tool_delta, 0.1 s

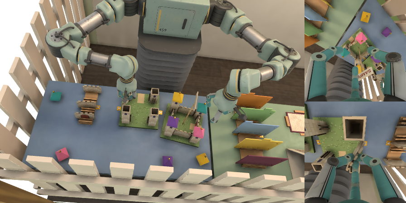R -11 991 570, 4 100 -2, -85 4 53, 3, tips 0 -12 147, 7 4 147, -7 4 146. L 366 841 431, 0 100 0, -43 0 -90, 68, tips 0 42 147, 36 -21 147, -36 -21 147. Base. Camera 1129, 10 87 48, 99 -11 0

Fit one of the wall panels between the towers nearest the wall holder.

R502501502501496470497t500510495i496493497m506491495 L500500500500500500501t500500499i501500500m499500500 B500500500
